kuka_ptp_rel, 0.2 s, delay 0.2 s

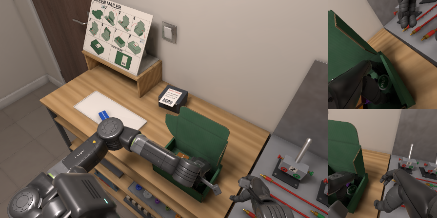R joints 133 68 -102 108 97 -56 55, 553 -237 941, -1 50 -87, 100 -4 -4, 52, tips 15 13 124, 24 81 125, 6 80 125, -10 40 66, -21 39 60. L joints 111 2 -88 88 59 -91 87, 557 -97 843, 0 0 -100, -100 -4 0, 61, tips 14 -9 124, 24 -85 125, 6 -84 125, -10 -41 65, -22 -40 58. Torso joints 125. Base. Camera 142 -248 1686, 53 44 -73, 63 -77 0

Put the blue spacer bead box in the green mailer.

R: GRIP(52.6)
L: PTP_REL {A1 3.12, A2 -0.44, A3 3.05, A4 -1.99, A5 2.72, A6 -2.33, A7 -2.68}
L: GRIP(60.6)
L: SET_little({little_x 0.6, little_y 0.5, little_z 1.1})
